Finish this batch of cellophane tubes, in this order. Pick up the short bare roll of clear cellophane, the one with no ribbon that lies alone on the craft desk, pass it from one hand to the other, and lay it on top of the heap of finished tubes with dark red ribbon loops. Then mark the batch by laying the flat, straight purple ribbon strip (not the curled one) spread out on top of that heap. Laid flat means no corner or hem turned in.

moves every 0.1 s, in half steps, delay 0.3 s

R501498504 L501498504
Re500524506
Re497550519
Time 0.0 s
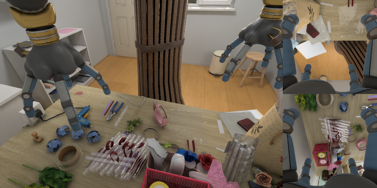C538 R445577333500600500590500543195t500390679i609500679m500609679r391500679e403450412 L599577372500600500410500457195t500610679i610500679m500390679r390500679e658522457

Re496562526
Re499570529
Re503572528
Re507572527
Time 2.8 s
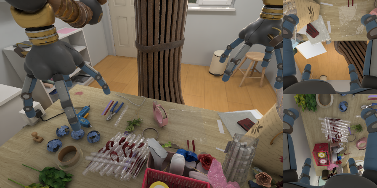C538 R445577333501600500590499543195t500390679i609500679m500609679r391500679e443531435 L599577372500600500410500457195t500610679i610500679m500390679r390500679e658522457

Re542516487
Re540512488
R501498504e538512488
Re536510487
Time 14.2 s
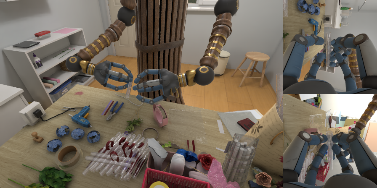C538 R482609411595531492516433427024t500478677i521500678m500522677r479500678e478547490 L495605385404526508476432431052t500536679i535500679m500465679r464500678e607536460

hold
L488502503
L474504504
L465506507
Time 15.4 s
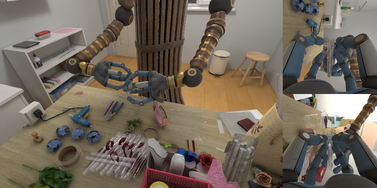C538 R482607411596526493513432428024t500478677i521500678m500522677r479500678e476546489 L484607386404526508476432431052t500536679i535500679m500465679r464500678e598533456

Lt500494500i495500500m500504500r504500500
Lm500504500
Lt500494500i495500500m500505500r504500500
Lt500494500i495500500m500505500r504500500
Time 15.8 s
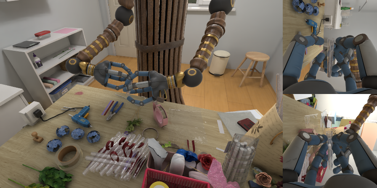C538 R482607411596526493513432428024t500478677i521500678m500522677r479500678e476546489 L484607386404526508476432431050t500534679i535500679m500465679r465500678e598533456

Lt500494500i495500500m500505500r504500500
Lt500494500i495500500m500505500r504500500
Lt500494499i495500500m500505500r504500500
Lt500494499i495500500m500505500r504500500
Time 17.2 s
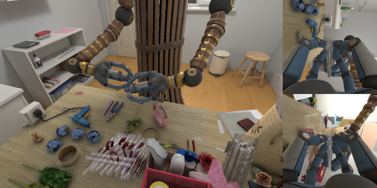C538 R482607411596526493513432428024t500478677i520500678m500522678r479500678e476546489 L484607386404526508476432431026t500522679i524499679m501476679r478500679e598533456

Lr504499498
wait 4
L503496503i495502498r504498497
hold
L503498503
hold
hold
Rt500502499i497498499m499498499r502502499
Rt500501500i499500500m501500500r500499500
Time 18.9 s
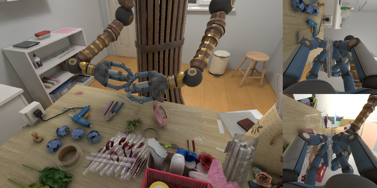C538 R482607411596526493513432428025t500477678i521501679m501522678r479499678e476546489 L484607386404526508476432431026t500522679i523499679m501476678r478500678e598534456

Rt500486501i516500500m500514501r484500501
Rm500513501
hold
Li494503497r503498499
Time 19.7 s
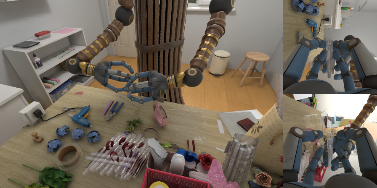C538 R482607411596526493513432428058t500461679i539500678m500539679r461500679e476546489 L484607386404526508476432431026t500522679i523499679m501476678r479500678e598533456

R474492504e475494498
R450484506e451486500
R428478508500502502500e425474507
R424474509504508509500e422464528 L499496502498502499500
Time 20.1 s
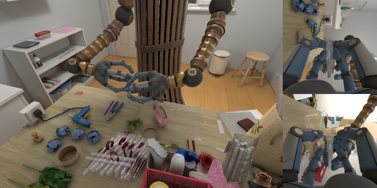C538 R481607411596526493513432428059t500461679i539500679m500540679r461500679e475546489 L484607386404526508476432431026t500522679i523500679m500476678r478500678e598533456

R441472513511514518500e445464553 L498494499493504496500
R463474516514518523500e465462573 L496490493487508491500
R477476514515520527500e467456581 L496486491482512486500
R481478513515522527500e462448580 L495482487477516483500
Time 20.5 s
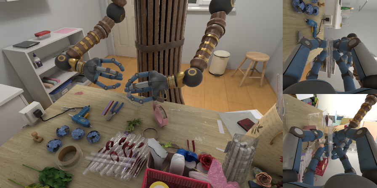C538 R468603412595529492514433427059t500460679i540500679m500540679r461500679e461541492 L484607386404527508475431432026t500522679i523500679m500476678r478500678e598533456

R483482515517522527500e478456568 L492482484477518481500
R483482515517520525500e498470556 L487480483474518480500
R485480512515520525500 L486482485474518480500
R485480512515520527500 L490482484474518480500e494466460
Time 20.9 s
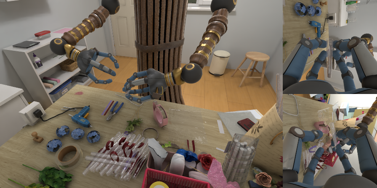C538 R461599414586548484515446417059t500460679i540500679m500540679r461500679e454531509 L483605384408536512463426443026t500522679i523500679m500476678r478500678e599531452

R483480513517520527500 L490480484474520480500e492462461
R485482512517520527500 L490482486474520480500e487466466
R485482512515518527500 L488482486474518480500e486468469
R484482510515518527500 L488482486474518480500t500496498i495504498m498505498r504497499
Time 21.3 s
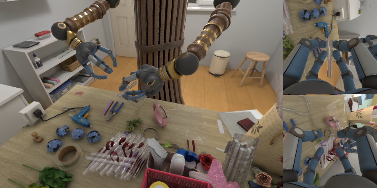C538 R456596416571567479511459409059t500460679i540500679m500540679r461500679e455525521 L480602379416552516446424464026t500522679i523500679m500476678r478500678e598525445

R482482511517520527500 L488482486474518480500
R484482510517520525500 L488482486475518482500
R486482510515518525500 L488482486475518482500
R484482510515518527500 L488482486474518480500
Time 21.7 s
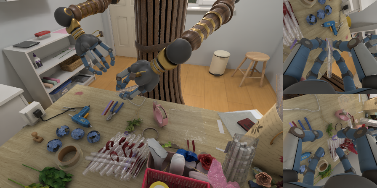C538 R452593418553582479504473404059t500460679i540500679m500540679r461500679e456521528 L478600376427567515431428488026t500522679i523500679m500476678r478500678e596518438

R485482512517518527500 L488480486474518480500
R486482512517520527500 L488482486474518480500
R486482510517520527500 L488484486474518480500
R485484508515518527500 L488482486474518480500
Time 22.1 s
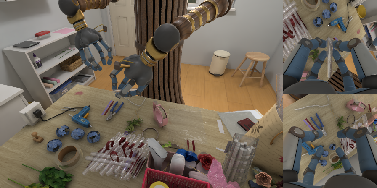C538 R447589420533593484494485401059t500460679i540500679m500540679r461500679e457519531 L476597372440579510422439511026t500522679i523500679m500476679r478500679e592511432

R485486508515516525500 L489482488474518480500e470462481
R489488507513514519500 L489484488475518482500
R493490506510510514500 L488484486475518482500
R497494505 L487482489474518480500
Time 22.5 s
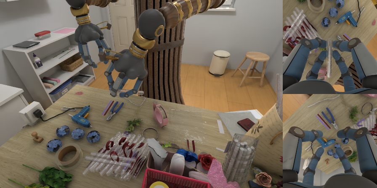C538 R443586422511599493481495402059t500460679i540500679m500540679r461500679e456519530 L474594368453588501417455533026t500522679i523500679m500476679r479500679e587504428

R499496504501500504500 L489482490474518480500
R500498506500500502500 L489484490474518480500
L489484488474518480500
L489484488474518480500
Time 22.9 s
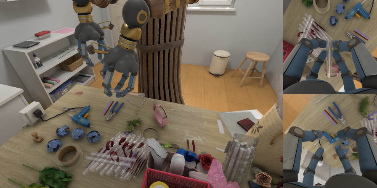C538 R441584423500600499474500404059t500460679i540500679m500540679r461500679e454521527 L471591364466593489418476551026t500522679i523500679m500476679r479500679e580498426

L491484488473518482500e464472497
L489484488473518482500e463474499
L490484486474518480500
L491486490476518479500
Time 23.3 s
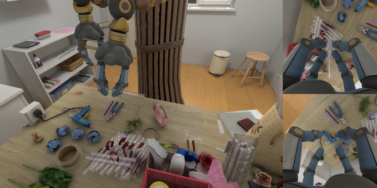C538 R440584423500600500474500404059t500460679i540500679m500540679r461500679e454521527 L469588360478594475424499565026t500522679i523500679m500476679r479500679e574492425

L491486490477516483500
L492488494480514486500
L497492497485510491500
R502498501 L498494500492504494500
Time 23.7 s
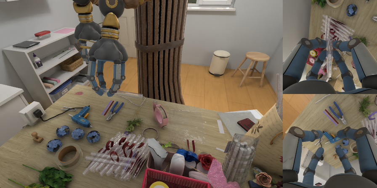C538 R440584423500600500474500404059t500460679i540500679m500540679r461500679e454521527 L467585356486591460435523573026t500522679i523500679m500476679r479500679e567488425

L500496502
hold
hold
hold
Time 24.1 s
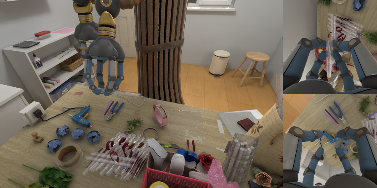C538 R440584423500600500474500404059t500460679i540500679m500540679r461500679e454521527 L465583354490587451443535574026t500522679i523500679m500476679r479500679e564487426

R501502504 L501500504
R501508504e499512496 L501508504e494506501
R501518504e499524496 L501518504e494518501
R500530502e499534496 L502528501e496532501
R500538502e499540496 L500536502e495540503
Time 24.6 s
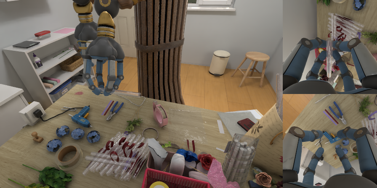C538 R440585423500600500474500404059t500460679i540500679m500540679r461500679e454521527 L465583354490587451443535574026t500522679i523500679m500476679r479500679e563487427

R502546501e499546496 L501546504e491546506
R503554503e501546498 L501554504e490548509
R501550504e500544498 L503548503i495502498r504498498e491546506
R501540504e499544496 L501540504e495542503
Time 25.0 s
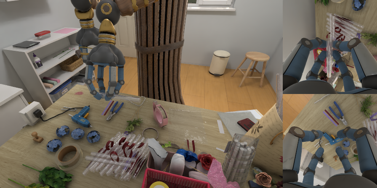C538 R440591423500600500474500404059t500460679i540500679m500540679r461500679e454528527 L465590354490587451443535574026t500522679i523500679m500476679r479500679e563493426

R500540502e499544496 L501540504e495544503
R500544502e499544496 L500542502e493544504
R500542502e499544496 L500542502e493544504
R500542502e499544496 L501540504e495544503
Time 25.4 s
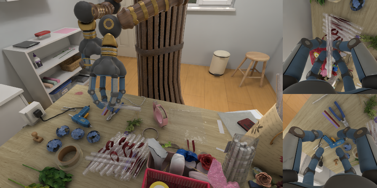C538 R440602423500600500474500404059t500460679i540500679m500540679r461500679e454537527 L465601354490587451443535574026t500522679i523500679m500476679r479500678e563503427

R501538504e499544496 L501538504e496542501
R503540503e499544496 L501540504e495542503
R501542504e499544496 L503542503e495542503
R500542502e499544496 L501540504e495542503
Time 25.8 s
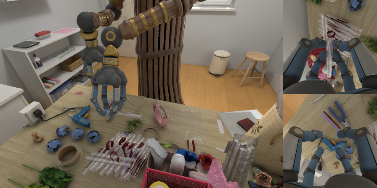C538 R440612423500600500474500404059t500460679i540500679m500540679r461500679e454547527 L465611354490587451443535574026t500522679i523500679m500476679r479500678e562513427

R500540502e499544496 L500540502e495542503
R500540502e499544496 L500540502e495544503
R500542502e499544496 L500540502e495544503
R502542501e499544496 L501540504e495542503
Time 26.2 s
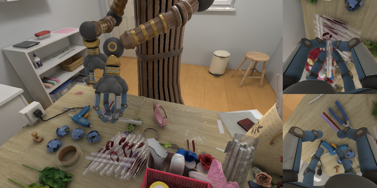C538 R440621423500600500474500404059t500460679i540500679m500540679r461500679e455556527 L465620354490587451443535574026t500522679i523500679m500476679r479500678e563522427

R503540503e499542496 L501540504e497542503
R501534504e497542497 L502532501e498538500
R500524502e497538497 L502524501e501532496
R500512502e497524497 L500512502e498518499
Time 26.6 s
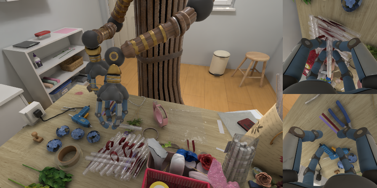C538 R440631423500600500474500404059t500460679i540500679m500540679r461500679e454566527 L465629354490587451443535574026t500522679i523500679m500476679r479500678e562532427

hold
hold
hold
hold
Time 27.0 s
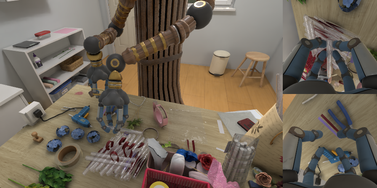C538 R440636423500600500474500404059t500460679i540500679m500540679r461500679e454574527 L465635354490587451443535574026t500522679i523500679m500476679r479500678e563539426

hold
Rt500498501i503500501m500502501r497500501
Rt500484505i521500506m500516504r479500506
Rt500464506i556500504m500540506r444500504
Rt500446502i585500489m500553502r415500489
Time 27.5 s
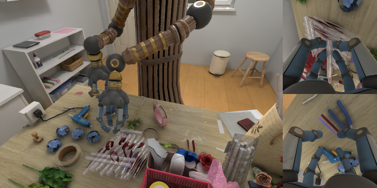C538 R440636423500600500474500404059t500460679i540500679m500540679r461500679e454573527 L465635354490587451443535574026t500522679i523500679m500476679r479500678e563538426

Rt500450496i574500481m500554495r426500481
Rt500468495m500535494
Rt500484496r482500489
Rt500492498i515500489r485500489
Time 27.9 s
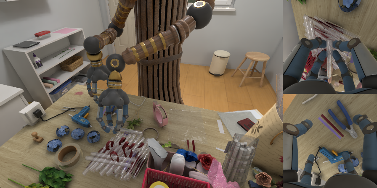C538 R440637423500600500474500404149t500415684i607500680m500583685r393500681e454573527 L465635354490587451443535574026t500522679i523500679m500476679r479500678e563538426

Ri512500491r488500490
Rt500498499
Rt500505500i503500497m500499500
Rt500511500m500493499 L503510503
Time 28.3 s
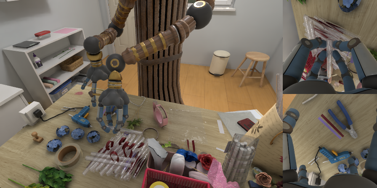C538 R440637423500600500474500404195t500390679i641500662m500609679r359500662e454573527 L465635354490587451443535574026t500522679i523500679m500476679r479500678e563538426

Rt500513500m500489500 L500524502
Rt500510500m500489500 L500532502
Rt500507500m500489500 L501532504
Rt500505500m500489500 L501532504
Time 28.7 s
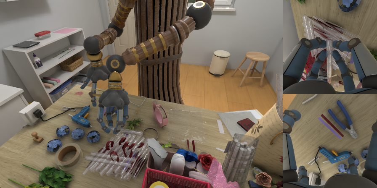C538 R440637423500600500474500404187t500397679i643500660m500604679r359500662e454573527 L465637354490587451443535574026t500522679i523500679m500476679r479500678e563539427

Rt500505500m500489500 L500528502
Rt500506500m500489500 L501516504
Rt500507500m500489500
Rt500508500m500489500
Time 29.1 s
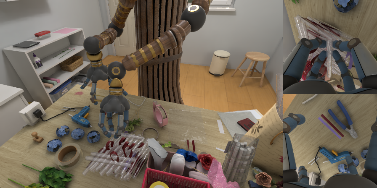C538 R440637423500600500474500404163t500407679i643500661m500590679r359500662e454573527 L465645354490587451443535574026t500522679i523500679m500476679r479500678e559542431

Rt500508500m500489500
Rt500508500m500489500
Rt500508500m500488500
Rt500508500m500488500
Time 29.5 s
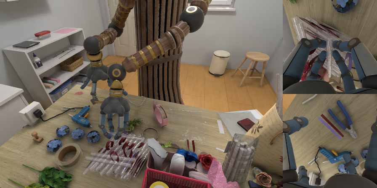C538 R440637423500600500474500404141t500416679i643500661m500577679r359500662e454573527 L465646354490587451443535574026t500522679i523500679m500476679r479500678e558543432

Rt500508500m500488500
Rt500508500m500488500
Rt500511500m500487500 Li495504498m498505498
Rt500512500m500487500
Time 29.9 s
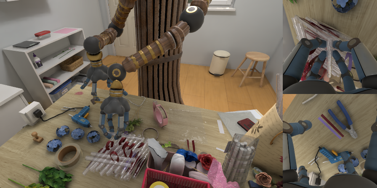C538 R440637423500600500474500404117t500426679i643500661m500563679r359500662e454573527 L465646354490587451443535574026t500522679i523500679m500476679r479500678e558543432

Rt500512500m500487500
Rt500512500m500487500
Rt500513500m500487500
Rt500513500m500494500
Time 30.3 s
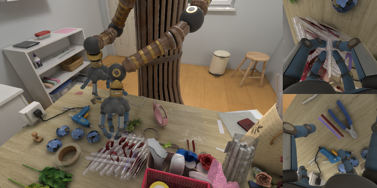C538 R440637423500600500474500404089t500440679i643500661m500548679r359500662e454573527 L465646354490587451443535574026t500522679i523500679m500476679r479500678e558543432

Rt500513499m500493499
Rt500513499
Rt500501500
Rt500502499i501500499m500492497r498500498
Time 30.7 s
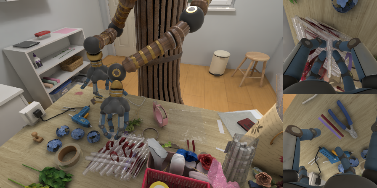C538 R440637423500600500474500404060t500456679i643500661m500536679r359500662e454573527 L465646354490587451443535574026t500522679i523500679m500476679r479500678e558543432

Rt500503500i503500497m500499500r495500495
Rt500504500
Rt500503501
Rt500499500m501500500 Li495502498m498504498r503498498
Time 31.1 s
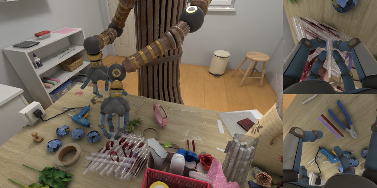C538 R440637423500600500474500404050t500461679i642500661m500531678r360500663e454573527 L465646354490587451443535574026t500522679i523500679m500476679r479500678e558543432

Rt500501500m500501500 Lt500498499i498501499m499502499r501499499
Rt500502499m500499499r494500495 Lt500501500i501500500m500499500r499500500
Rt500505499i502500498m500494498r497500497 Lm500499500r499500500
Rt500505498i498500502m500493497r502500501 Lt500502500i502501500m500498500r498500500
